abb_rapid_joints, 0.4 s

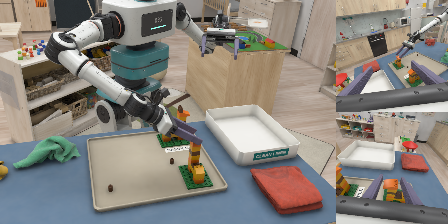R joints 98 66 -128 93 -12 24 -91, 559 -252 161, 50 67 -55, 80 -60 -1, 58. L joints 15 47 -2 140 -100 61 -9, 417 97 349, 49 -80 -34, -85 -52 -1, 128. Torso joints 383. Base. Camera 1082 -1072 783, -55 69 -48, 77 64 4
T_ROB_R: MoveAbsJ [97.9,66.4,-127.6,93.3,-12.3,24.2,-90.7], vmax, fine, tool0;
T_ROB_R: g_MoveTo 57.8;
T_ROB_L: MoveAbsJ [15.1,46.7,-2.4,139.6,-99.7,61.4,-8.6], vmax, fine, tool0;
T_ROB_L: g_MoveTo 128.0;
Set_torso [383.5];
Set_base [0.0,0.0,0.0];

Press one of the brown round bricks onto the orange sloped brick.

T_ROB_R: MoveAbsJ [86.7,80.5,-117.8,95.4,-3.3,27.9,-106.0], vmax, fine, tool0;
T_ROB_R: g_MoveTo 32.8;
T_ROB_L: MoveAbsJ [15.0,46.7,-2.4,139.6,-99.6,61.3,-8.7], vmax, fine, tool0;
Set_base [-0.1,0.0,0.0];
